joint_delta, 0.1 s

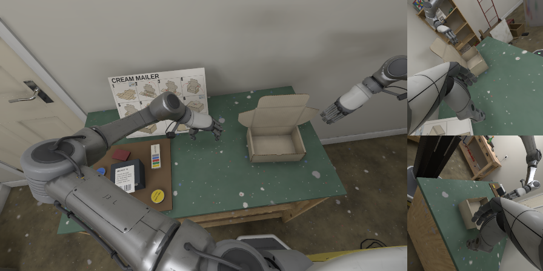R joints 69 70 -72 102 123 -61 -90, 604 -251 165, 24 9 -97, -50 86 -4, 45, tips 14 20 134, 25 81 136, 7 81 135, -11 82 131. L joints 68 76 -91 95 -44 45 95, 556 269 147, 5 -2 -100, -2 100 -2, 75, tips 11 -5 134, 25 -97 135, 6 -97 135, -11 -97 131. Torso joints 796. Base. Camera 133 251 823, 54 3 -84, -4 -100 -6

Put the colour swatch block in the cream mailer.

R499500497502497506498501t500500500i500500500m500500500r500501500 L471546516455543560429501t500500500i500500500m500500500r500500500 T502 B500500500
